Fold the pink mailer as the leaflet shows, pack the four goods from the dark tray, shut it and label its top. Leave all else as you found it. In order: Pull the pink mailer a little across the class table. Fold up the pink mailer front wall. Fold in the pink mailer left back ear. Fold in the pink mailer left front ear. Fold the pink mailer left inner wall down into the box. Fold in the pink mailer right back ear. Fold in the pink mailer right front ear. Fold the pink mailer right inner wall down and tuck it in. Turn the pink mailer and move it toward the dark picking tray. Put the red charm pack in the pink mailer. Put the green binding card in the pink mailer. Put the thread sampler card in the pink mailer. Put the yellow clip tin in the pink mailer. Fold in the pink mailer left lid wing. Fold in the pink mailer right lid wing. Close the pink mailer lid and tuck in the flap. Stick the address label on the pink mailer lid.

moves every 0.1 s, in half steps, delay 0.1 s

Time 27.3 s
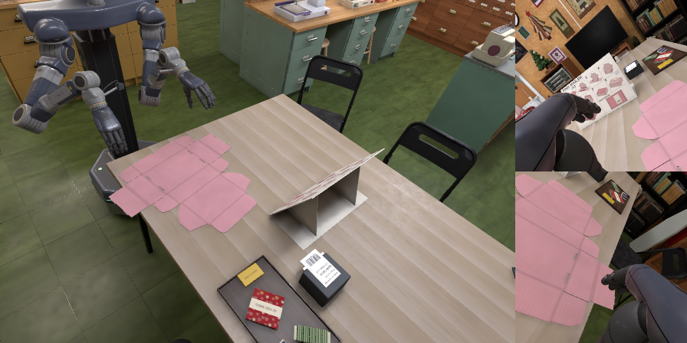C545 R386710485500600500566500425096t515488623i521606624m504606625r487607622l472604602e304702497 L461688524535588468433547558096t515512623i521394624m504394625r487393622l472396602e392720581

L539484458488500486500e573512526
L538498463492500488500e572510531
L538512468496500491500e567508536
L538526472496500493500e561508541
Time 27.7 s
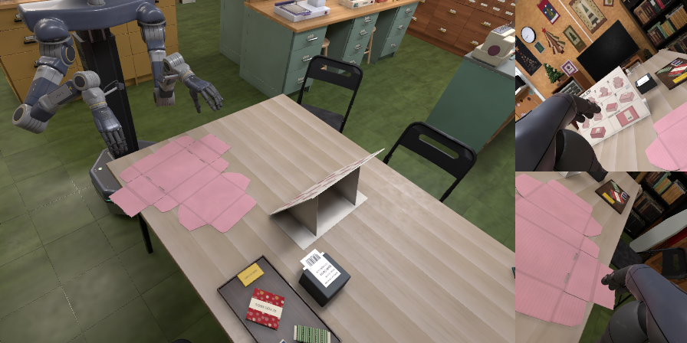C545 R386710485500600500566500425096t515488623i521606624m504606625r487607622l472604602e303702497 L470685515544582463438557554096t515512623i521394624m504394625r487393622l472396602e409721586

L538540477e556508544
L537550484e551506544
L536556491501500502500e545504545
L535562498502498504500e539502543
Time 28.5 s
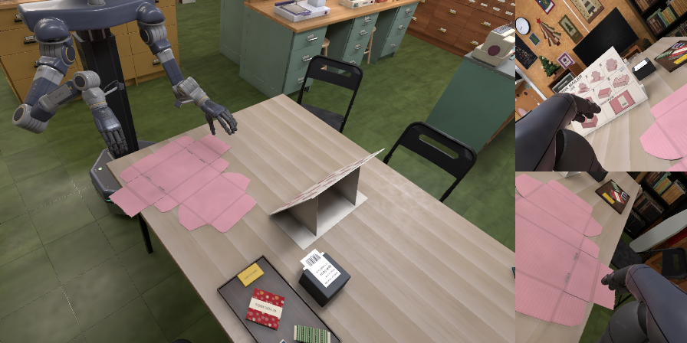C545 R386710485500600500566500425096t515488623i521606624m504606625r487607622l472604602e303702498 L486710510542584466436554554096t515512623i521394624m504394625r487393622l472396602e429724605

L518546513503498505500e513500527
R499498503 L515538513502498504500e510500520
L510528511502498504500e507500514
L505516506e505498506
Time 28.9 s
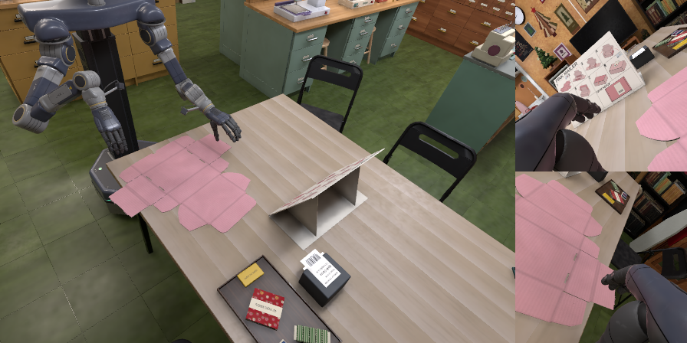C545 R386710485500600500566500425096t515488623i521606624m504606625r487607622l472604602e303702497 L490720513540586468433551554096t515512623i521394624m504394625r487393622l472396602e432724611

L502504504
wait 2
L499498503
hold
L499498503
L498496505
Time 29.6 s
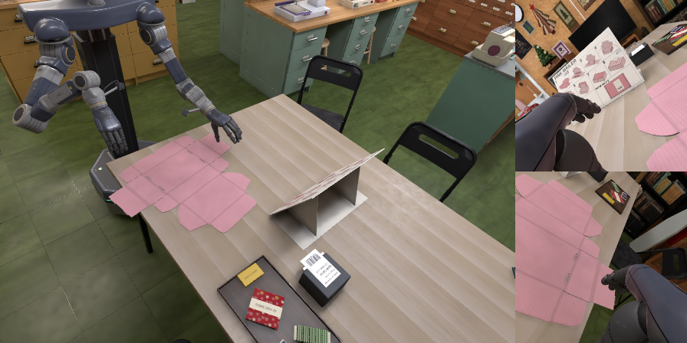C545 R386710485500600500566500425096t515488623i521606624m504606625r487607622l472604602e304702497 L491721513539587469433550554096t515512623i521394624m504394625r487393622l472396602e432724612

hold
hold
hold
R522506473495498494500t500505501i500495501m500495500r500495500l500497502 L500506500t500494501i500506501m500507500r500507500l500505503
R546514444490496489500 L502512499t500489501i500512501m500512500r500512500l500509505
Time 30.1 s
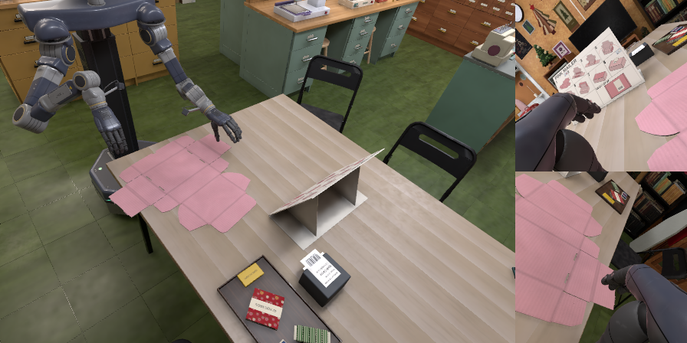C545 R386710485500600500566500425096t515488623i521606624m504606625r487607622l472604602e304702497 L491721514539587469433550554096t515512623i521394624m504394625r487393622l472396602e432724612

R552520434487494488500i500494501m500495500r500495500l500497502 L504514498t500488501i500513501m500512500r500512500l500509504
R551518432487494487500t500505500i500496500m500495500r500495500l500496502e508504503 L502510499i500505500m500501500r500506500l501505502
R552518434487494487500t500503501i500499500m500499500e511502499 L502510499t500490501i500503501m500502500r500506500l501504502
R552516434487494487500t500511502i500496501m500498500 L502510499t500497500i500502500m500504500r500503500
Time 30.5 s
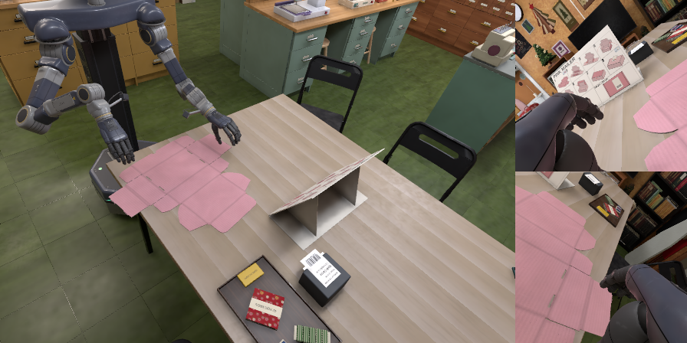C545 R397714471508599493568489428091t515494624i521598626m504600625r488600622l472600604e306703498 L491724513539587469432550554078t515500624i521407626m504405625r488406622l472405607e432725613

R552518434487494487500t500503500i500499500 L503512496t500498500i500503500m500505500r500504500
R552518434487494487500t500508501i500495501m500497500 L506512495m500505500
R551518432487494487500t500511500i500494500m500496500 L507514496t500494500m500501500r500501500
R551518432488496486500t500496499i500501499m500499500e527494495 L507514496t500484499i500506500m500504499l500501500
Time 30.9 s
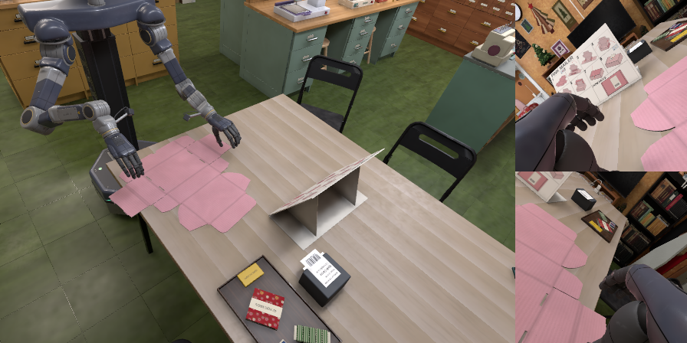C545 R409718456518597484570476433081t515501625i521596626m504598625r488598622l472598606e310704498 L492727512539587469433550554071t515496625i521410626m504409625r488410622l473408608e431725612

R552516434488496486500e530490494 L507514496t500498500i500501500m500501500
R552518434486494485500e536490495 L507512496t500506500
R552524434486494485500i500502500 L507512496
R551530436487494487500 L505512497
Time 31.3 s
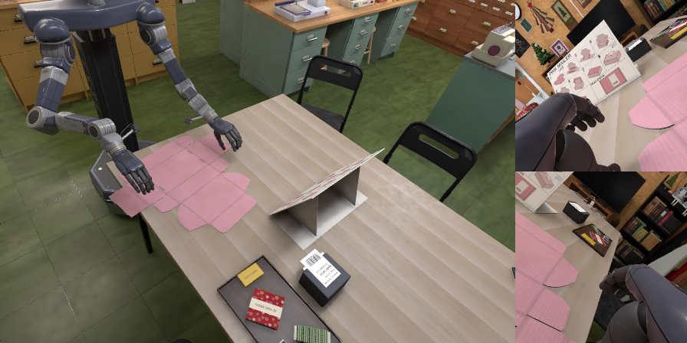C545 R421722440528593477570464438083t515498624i521596625m504597625r488598622l472598606e317701497 L494730511539587469433550554064t515490625i521412626m504411625r488410622l473409608e431725612

R545544451487496487500 L505512497
R535554467487496487500 L505514497498500501500
R521548483 L505520497
R508538494 L504528498
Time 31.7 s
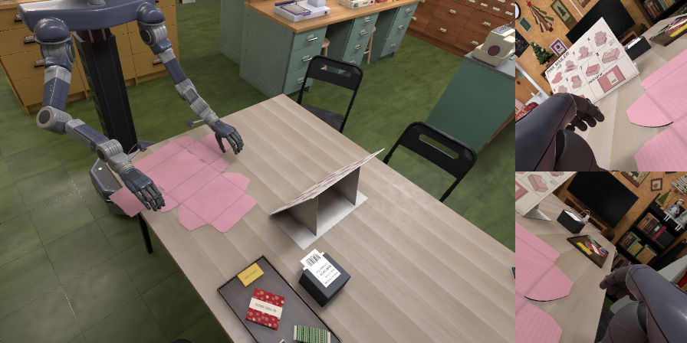C545 R432732429537588470569452445085t515497624i521597625m504597625r488598622l472598606e327701497 L496734510539587469432550554069t515496625i521411626m504411625r488410622l473409608e431724612

R502526499499500498500 L502526499
R500518500499500498500 L500518500
R499510503 L498510501
R499506503 L498506501
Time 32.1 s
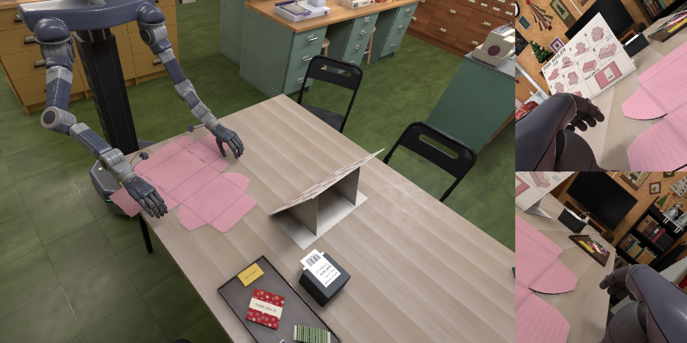C545 R433738427539587469568450446085t515497624i521597625m504597625r488598622l472598606e329701498 L496739509539587468432550554069t515496625i521411626m504411625r488410622l473409608e430725612

R499500503 L499504503
hold
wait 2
Rt500499500
R500498504
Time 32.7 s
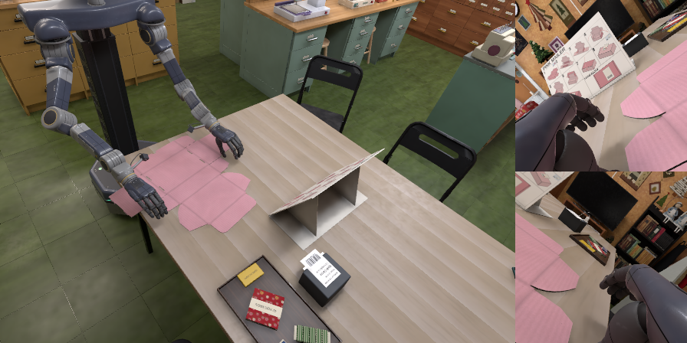C545 R433739427539587469568450446085t515497624i521597625m504597625r488598622l472598606e329702498 L496740509539587468432550554069t515495625i521411626m504411625r488410622l473409608e430725612

Lt500502499
hold
hold
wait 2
R489502510 L491504509
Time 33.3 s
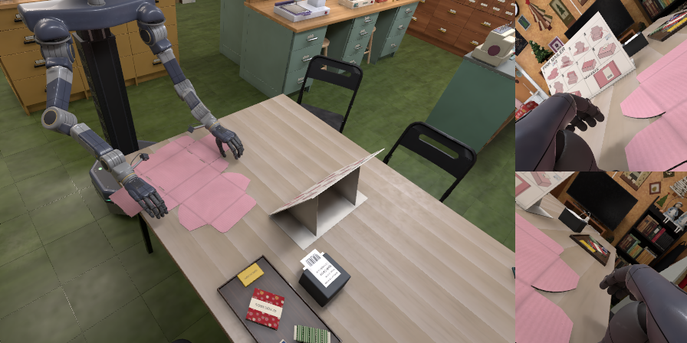C545 R433739427539587469568450446085t515497624i521597625m504597625r488598622l472598606e329702499 L496740509539587468432550554069t515495624i521411626m504411625r488410622l473409608e430725612

R481504516 L482506513t500502501
R476504519500502500500 L484504513500502500500
R477502521500506500500t500497500 L490504507500506500500
R472504525500510500500t499496500 L496506504502508499500t500506500
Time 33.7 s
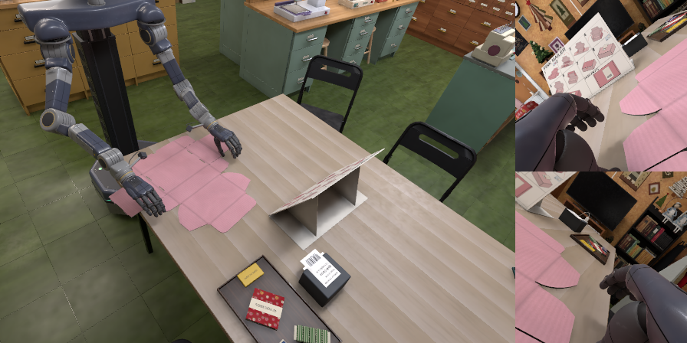C545 R430739430539587469568450446083t515499625i521597625m504597625r488598622l472598606e325706500 L494740511539586468433550554066t515493625i521411626m504411625r488410622l473409608e428727613

R464504531500512500500e474544533 L496506504502510499500t500507500
R455504536500514500500t500494499e471548539 L496506504501514502500t500509499
R454504537500514500500e475550548 L493504504501516502500t499510499
R457504535501514502500t500493498 L495504503500514500500t499511499
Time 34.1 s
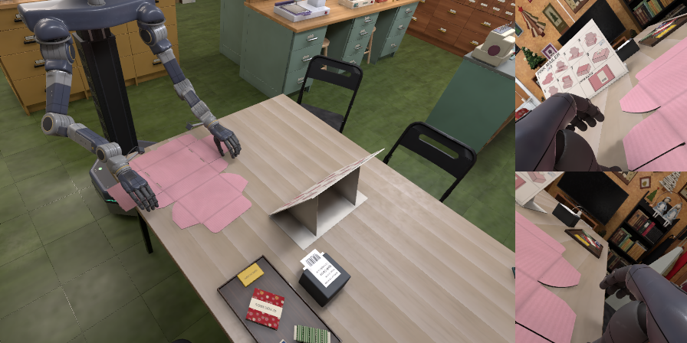C545 R423739436536586465562450440082t515500626i521597625m504597625r488598622l472598606e320716508 L493740511536587465437550560065t516491625i521411626m504411625r488410622l473409608e429727616

R464504531501512502500t500493498 L495504503500512500500t499510499
R474504524500510500500 L495506503500508500500t499510499
R482502513t500494498 L496506502500506500500
R490504507
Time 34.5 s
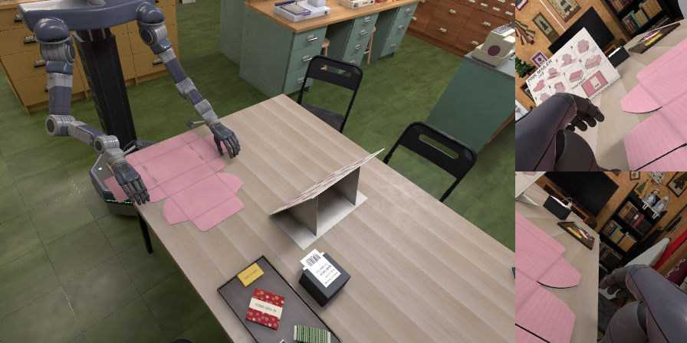C545 R415739442533586462557450435085t515497624i521597625m504597625r488598622l472598606e316724517 L492740511533586462443550565068t515494625i521411626m504411625r488410622l473409608e431726618

Lt500510499
L497508504t500510498
Rt500495500
B499500500
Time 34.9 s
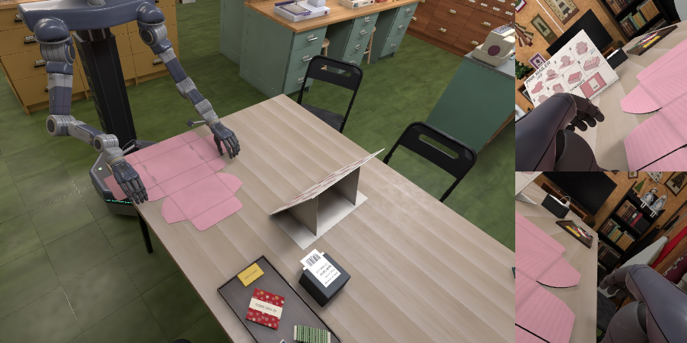C545 R414739443533586462556450434085t515497624i521597625m504597625r488598622l472598606e316724518 L492740511532586461444550566069t515495625i521411626m504411625r488410622l473409608e431726618

B490500500
B475501500
R495502507t499492498 B463501500
Rt499490498 B459501500
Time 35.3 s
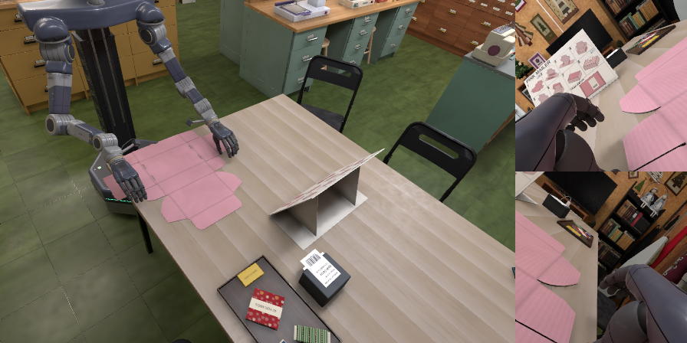C545 R411739446533587462556450434081t515501625i521597625m504597625r488598622l472598606e312724522 L489740514532587462444550566068t515494624i521411626m504411625r488410622l473409608e428726622

Rt499491498 B465500500
Rt500495499 Lt500505500 B480500500
Rt500499500 Lt500502500
Rt500501500 Lt501500500
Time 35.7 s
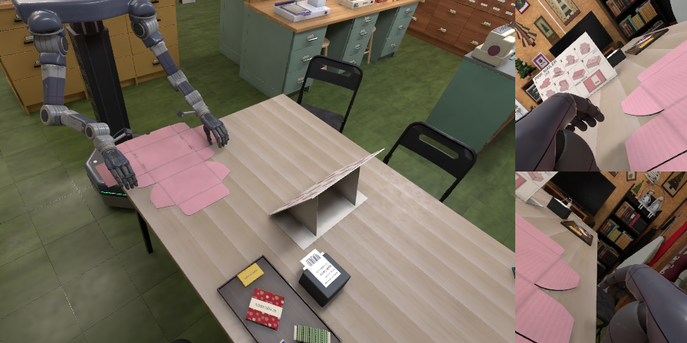C545 R400738459533586462556449434090t514492623i521597625m504597625r488598622l472598606e303724533 L478739527532586461444551566074t515500623i521411626m504411625r488410622l473409608e418726634

Rt501504501 Lt501497500
R500508500500502500500t501506501 Lt501496500
Rt501508502 Lt501497500
Rt501508501 Lt500498500
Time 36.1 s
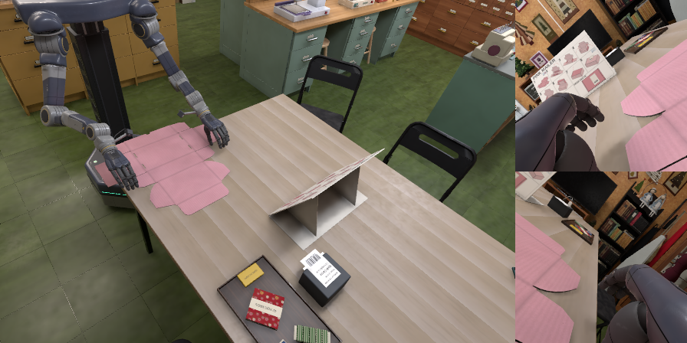C545 R401739458532587463556451434092t514491623i521597625m504597625r488598622l472598606e304724532 L479740526531587462443549566072t515499623i521411626m504411625r488410622l473409608e419726633

Rt501507501 Lt500498500
Rt501505501
Lt500498500
R498500501500500500500 L500500500500500500500
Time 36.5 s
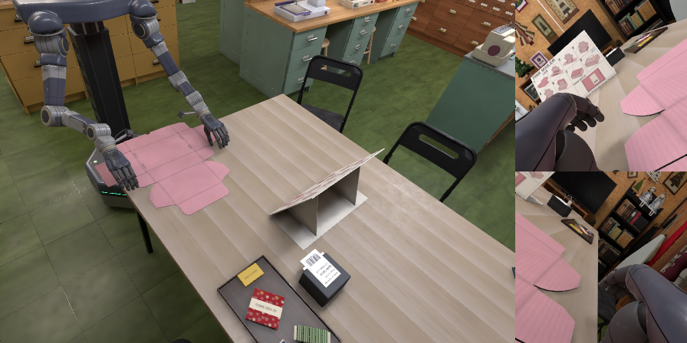C545 R401739458532587463556451434084t515499624i521597625m504597625r488598622l472598606e304724533 L479740526532587462444549566069t516495623i521411626m504411625r488410622l473409608e419726633

R496500504t501501500 L497500504t500499501
R489500510497500499500t501500500 L493502508499502498500
R485502514t501498500 L487502515498502496500t500501501
R483500520 L483500520499500498500t499504501
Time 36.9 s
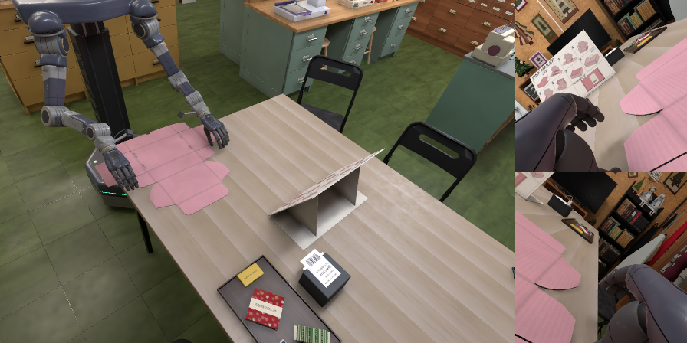C545 R401739458532587462556451434081t516501625i521597625m504597625r488598622l472598606e303725534 L479740526531587462444549566065t516492624i521411626m504411625r488410622l473409608e418727634

R480500523t500495499 L479500526t499505500
R478502527t499495499 L477502530t499506500
R481502525t499494499 L478504527
R487502518t499493499 L484502521500498500500t499507500
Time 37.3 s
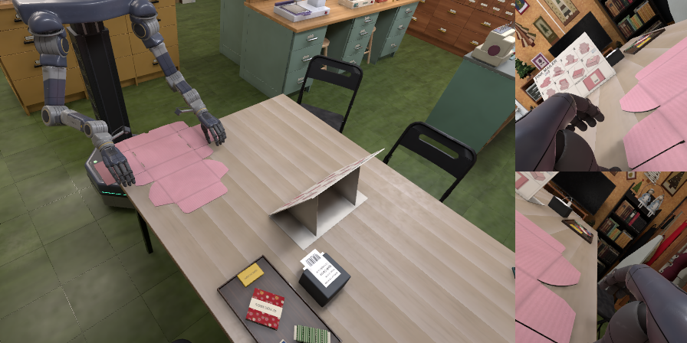C545 R396739463532587462556450434081t516501625i521597625m504597625r488598622l472598606e300728539 L474740531532586461444550566066t515492625i521411626m504411625r488410622l473409608e413730638

R494492510 L492492511t499507500
R500476500t500495499i500499500m500499500l500502499 L500476500t500505500i500499500m500501500r500501500l500503501
R504472503499490503500t500509500i500490500m500491500r500491500l501496502 L478470496499500498500t500498500i500503500m500505500r500505500l500504501
R504486518502478508500t500513500i500488500m500488500r500488500l501493503 L433480500t501497500
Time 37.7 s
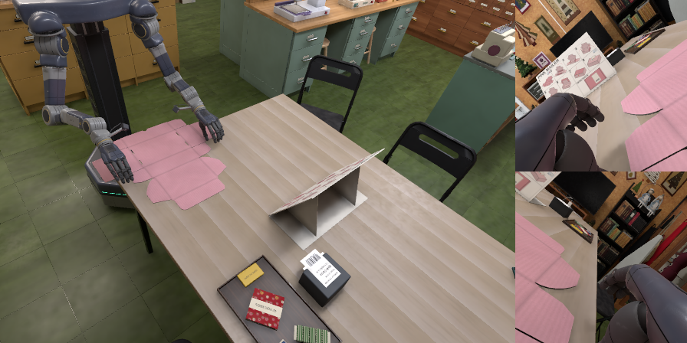C545 R395737465532587462556450434087t515495624i521597625m504597625r488598622l472598605e299729541 L473738533532587462444550566071t514498625i521411626m504411625r488410622l473409608e411731639

R500498527502470513500t500513500i500488500m500488500r500488500 L404490501496500497500
R501500529502468513500t500511500i500495500m500490500r500490500l500490502e472474462 L400492501496500496500t500497500i500503500
R503500528502468513500t500505500i500495500m500495500r500495500l500490501 L402494500496500496500
R503502528502468513500t500504500i500496500m500496500r500496500l500494500 L402494500496500497500t500497500
